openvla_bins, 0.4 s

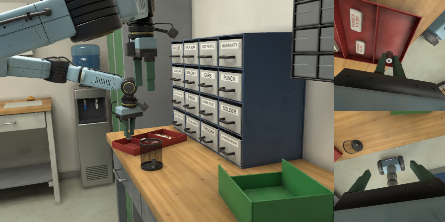R -61 -74 866, 4 98 19, 33 17 -93, 110. L -165 95 1389, -4 96 27, -75 15 -64, 19. Camera 420, -4 -98 -19

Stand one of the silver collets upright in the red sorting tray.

128 128 128 128 128 128 255 129 148 132 128 128 128 31
